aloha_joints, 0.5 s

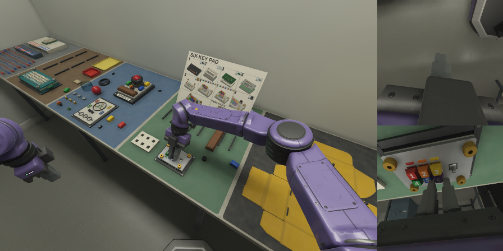R joints 87 4 76 64 92 93 56, 470 74 52, -37 21 -90, -49 -87 0, 14. L joints 127 111 63 129 -48 -130 18, 331 440 151, 0 0 -100, -77 -64 0, 0. Torso joints 745. Base. Camera 128 2 638, 66 1 -75, 2 -100 0
[2.212, 1.936, 1.099, 2.249, -0.832, -2.271, 0.306, 0.00, 1.525, 0.067, 1.324, 1.119, 1.609, 1.618, 0.980, 0.14, 0.745, 0.000, 0.000, 0.000]

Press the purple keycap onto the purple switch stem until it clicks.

[2.212, 1.936, 1.100, 2.249, -0.832, -2.272, 0.307, 0.00, 1.545, 0.079, 1.332, 1.144, 1.613, 1.626, 1.000, 0.30, 0.745, 0.000, 0.000, 0.000]
